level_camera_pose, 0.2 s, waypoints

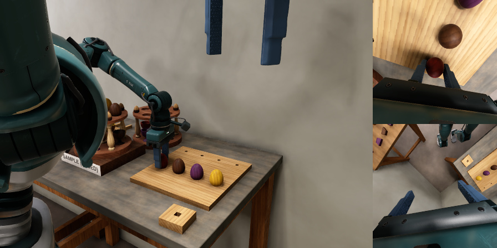R 66 36 390, 0 100 0, -44 0 90, 110. L -87 455 925, 0 100 0, -41 0 -91, 41. Base. Camera 492, 0 33 94, 100 1 0
R516509348500600500456500590110 L478614481500600500459500409041 B500500500

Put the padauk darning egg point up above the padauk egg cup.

L475605484499600500459500409033
